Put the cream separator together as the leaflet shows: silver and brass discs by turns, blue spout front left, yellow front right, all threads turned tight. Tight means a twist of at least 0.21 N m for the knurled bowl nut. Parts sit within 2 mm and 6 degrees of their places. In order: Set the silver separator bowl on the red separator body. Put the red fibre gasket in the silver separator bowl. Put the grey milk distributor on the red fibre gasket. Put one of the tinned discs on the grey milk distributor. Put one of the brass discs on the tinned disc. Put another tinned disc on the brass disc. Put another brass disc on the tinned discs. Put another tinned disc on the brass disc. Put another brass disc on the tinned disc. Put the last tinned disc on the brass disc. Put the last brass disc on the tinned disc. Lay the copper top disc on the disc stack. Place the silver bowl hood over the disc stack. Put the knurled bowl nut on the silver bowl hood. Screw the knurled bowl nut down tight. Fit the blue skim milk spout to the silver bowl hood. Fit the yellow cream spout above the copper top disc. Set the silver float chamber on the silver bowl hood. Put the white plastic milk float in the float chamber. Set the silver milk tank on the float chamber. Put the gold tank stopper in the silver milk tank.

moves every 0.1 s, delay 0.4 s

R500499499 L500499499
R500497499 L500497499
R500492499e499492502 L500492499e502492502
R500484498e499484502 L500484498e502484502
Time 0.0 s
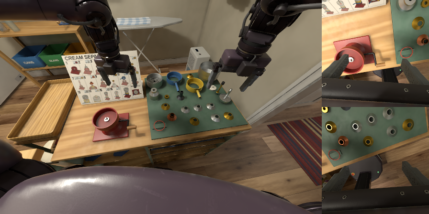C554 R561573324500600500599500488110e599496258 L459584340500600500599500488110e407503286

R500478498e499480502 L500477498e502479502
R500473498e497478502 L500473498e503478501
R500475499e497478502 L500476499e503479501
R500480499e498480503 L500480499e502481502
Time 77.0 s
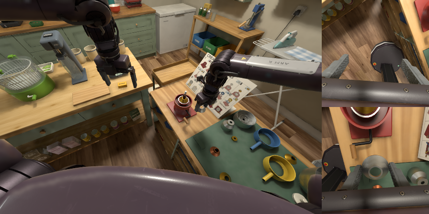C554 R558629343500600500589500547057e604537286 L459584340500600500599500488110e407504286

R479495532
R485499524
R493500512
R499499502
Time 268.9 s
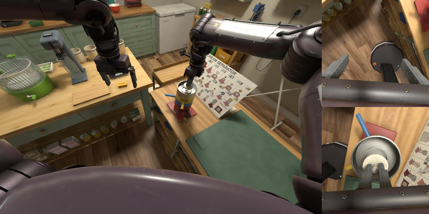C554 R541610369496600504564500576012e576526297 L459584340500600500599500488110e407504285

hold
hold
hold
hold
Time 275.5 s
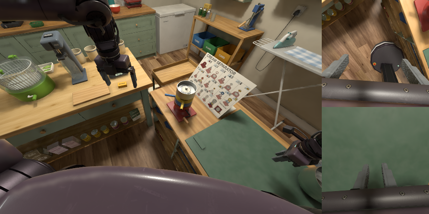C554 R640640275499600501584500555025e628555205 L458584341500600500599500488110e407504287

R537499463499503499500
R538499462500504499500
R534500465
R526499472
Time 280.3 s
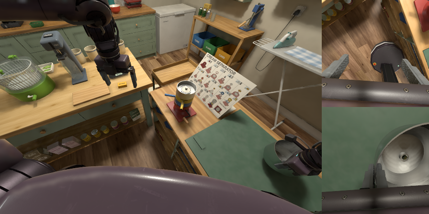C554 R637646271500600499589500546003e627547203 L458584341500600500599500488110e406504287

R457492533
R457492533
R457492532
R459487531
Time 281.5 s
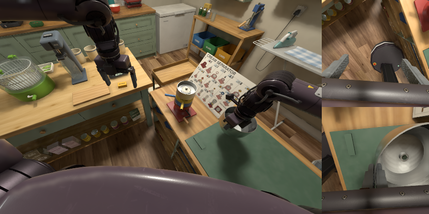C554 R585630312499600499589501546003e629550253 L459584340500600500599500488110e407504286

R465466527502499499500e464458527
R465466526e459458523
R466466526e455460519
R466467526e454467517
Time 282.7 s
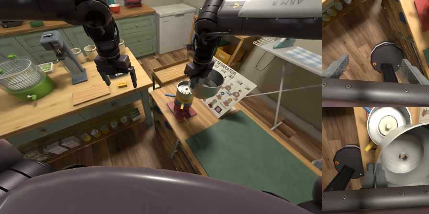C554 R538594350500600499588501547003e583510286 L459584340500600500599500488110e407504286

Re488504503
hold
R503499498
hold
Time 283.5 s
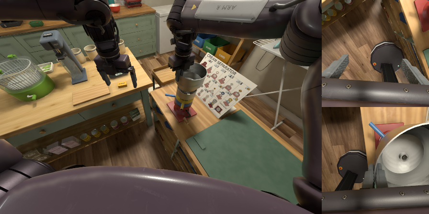C554 R524595361500600500588500547003e561514294 L459584340500600500599500488110e407504285

hold
hold
hold
R501501498
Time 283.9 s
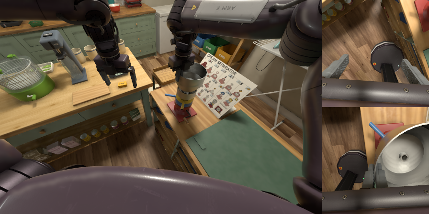C554 R524595361500600500588500547003e561514294 L459584340500600500599500488110e407504285

R501503498
R501506498
R501508498
R501507498
R502504498
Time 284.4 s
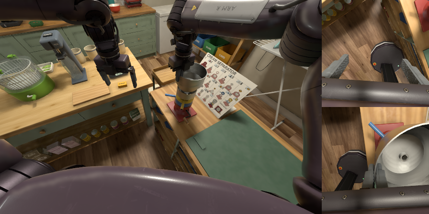C554 R524596361500600500588500547003e561515294 L459584340500600500599500488110e407504285

hold
R501499498
R501499498
hold
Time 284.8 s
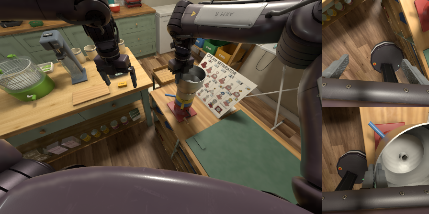C554 R524599361500600500588500547003e562516295 L459584340500600500599500488110e407504285

hold
hold
hold
R502498498
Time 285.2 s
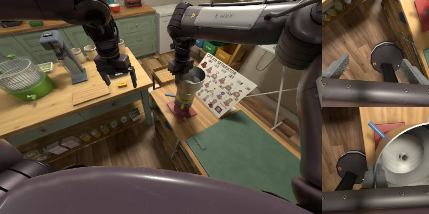C554 R524600361500600500588500547003e562517295 L459584340500600500599500488110e407504285

hold
R502498498
hold
hold
R502499498500500500513
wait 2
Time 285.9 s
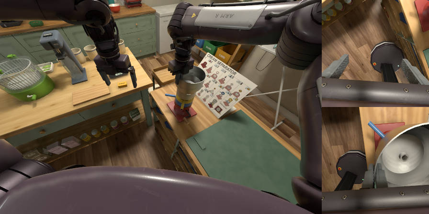C554 R524600361500600500588500547003e563517295 L459584340500600500599500488110e407504285

R501500498
hold
hold
R501492498
R501479498
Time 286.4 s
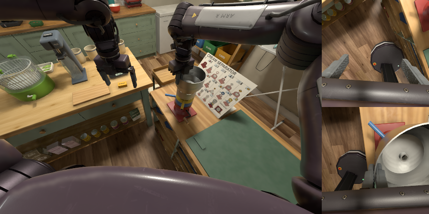C554 R525600361500600500588500547003e563517295 L459584340500600500599500488110e407504285

R502471496
R505472493e495485491
R514480486e508481487
R525490475e529483485
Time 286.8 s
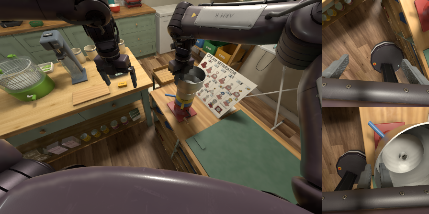C554 R525599361500600500588500547016e562516295 L459584340500600500599500488110e407504285

R533498467e543488484
R536503464e545493483
R534511465500500500524
R531521467
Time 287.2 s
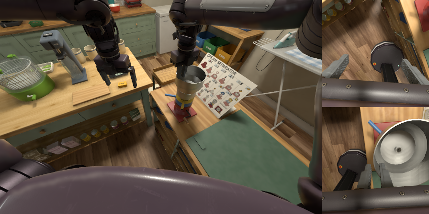C554 R527588358500600500588500547016e564509290 L459584340500600500599500488110e408504285

R529529469
R528533470
R529534469e530514487
R530533469e528513485
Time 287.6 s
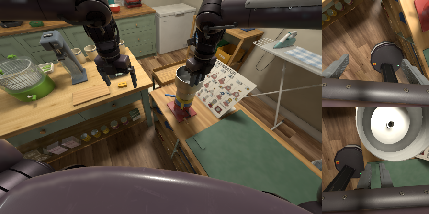C554 R541590344500600501588500547016e584505282 L459584340500600500599500488110e407504286

R529532469e530521486
R529532469e531528486
R529533469e530528483
R529533470e529531480
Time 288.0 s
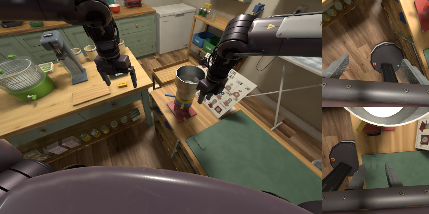C554 R554604331500600500588500547040e601511275 L459584340500600500599500488110e407504286

R529533470e527532477
R529533470e525534474
R529531469e522532470
R528530470e519533467
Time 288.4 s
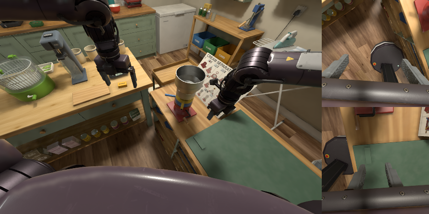C554 R567619318500600500588500547040e615522267 L459584340500600500599500488110e407504286

R529522469e516535460
R533511466e513532449
R535503463e508528440
R535500461e501526438
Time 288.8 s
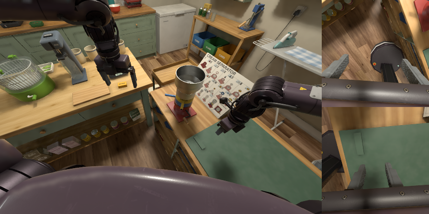C554 R580634305500600500588500547040e627536254 L459584340500600500599500488110e407504286

R536499461e495519440
R536499461e490506444
R537499461e486498449
R537498462e484491454
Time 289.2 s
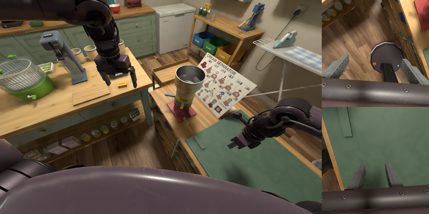C554 R594640290500600500588500547040e632551230 L459584340500600500599500488110e407504286

R537498462e482482461 Le501500501
R536499462e482475467
R536499462e482470473
R536499461e483469480
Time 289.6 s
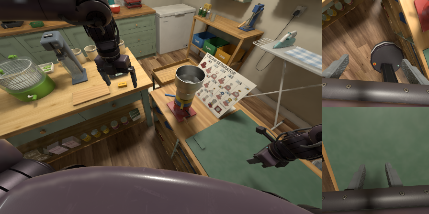C554 R611640273500600500588500547040e628556204 L459584341500600500599500488110e407504287

R537498461e484477483
R537499462
R536500462
R536499462
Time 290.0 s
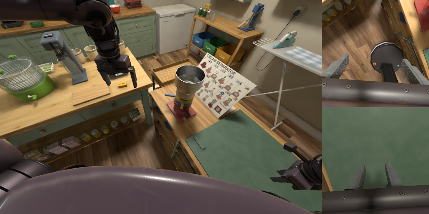C554 R628640256500600500588500547040e619545188 L459584341500600500599500488110e407504287

R532498465
R525499472
R516499482
R506499492
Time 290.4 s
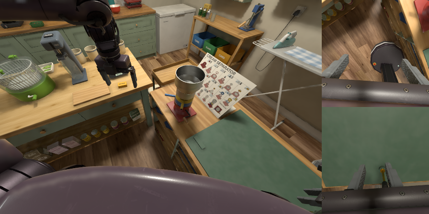C554 R644640240500600500588500547040e613538181 L459584341500600500599500488110e407504287

R500499498
hold
hold
R499499499
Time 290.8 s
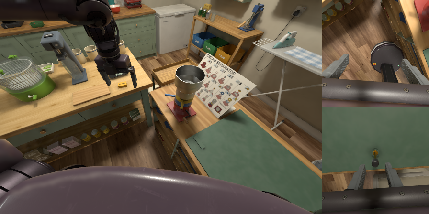C554 R656640228500600500588500547040e611535180 L458584341500600500599500488110e407504287

hold
R497499500
hold
hold
hold
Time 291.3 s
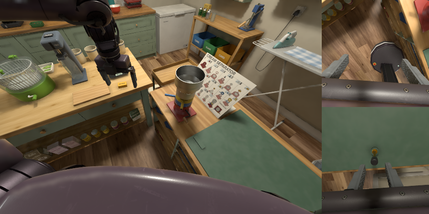C554 R657640227500600500588500547040e611535180 L458584341500600500599500488110e407504287

R498506499e502506500
R498514499
R499523499
R499529499
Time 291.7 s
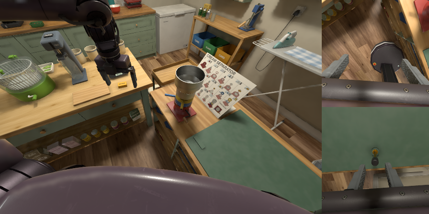C554 R656640227500600500588500547040e611535180 L458584341500600500599500488110e407504287

R499527499
R499521499
R498513499
R498506499
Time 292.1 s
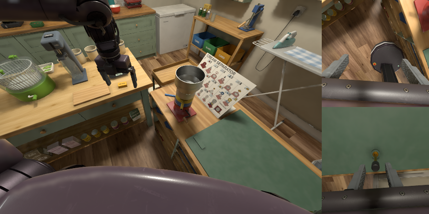C554 R656648227500600500588500547040e612538181 L459584341500600500599500488110e407504287

R499502500
hold
hold
R499499499500500500469
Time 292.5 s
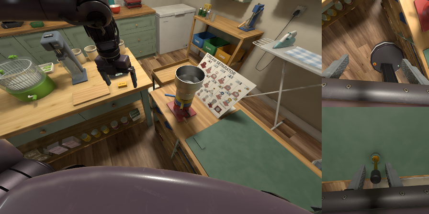C554 R655656227500600500588500547040e615541184 L458584341500600500599500488110e407504287

hold
hold
hold
hold
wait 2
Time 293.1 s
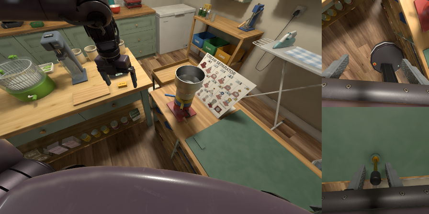C554 R656657227500600500588500547040e616541184 L458584341500600500599500488110e407504287

hold
hold
hold
R499487499
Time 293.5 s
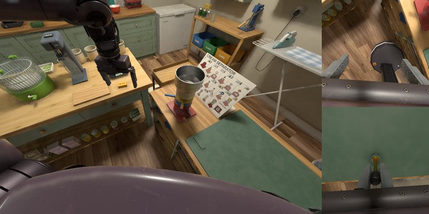C554 R656657227500600500588500547016e616541184 L458584341500600500599500488110e407504287

R498475501e493495493
R492476508
R484484517
R476490528
R470494537
R466495541
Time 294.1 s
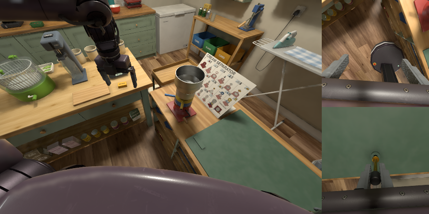C554 R655650228500600500588500547016e614539182 L458584341500600500599500488110e407504287

R465495541e513511514
R465494541
R466494540
R466495540
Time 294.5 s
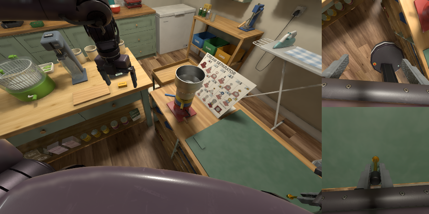C554 R644646242500600500588500547016e615540184 L459584341500600500599500488110e407504287

R466495541
R466495541
R466495540
R465494540
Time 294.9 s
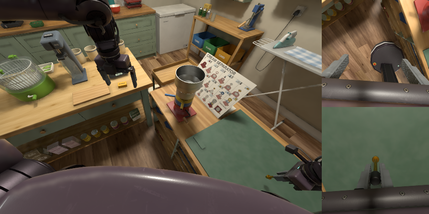C554 R629644260500600500588500547016e621544192 L459584341500600500599500488110e407504287

R465494540
R466495541
R467494540
R468492537
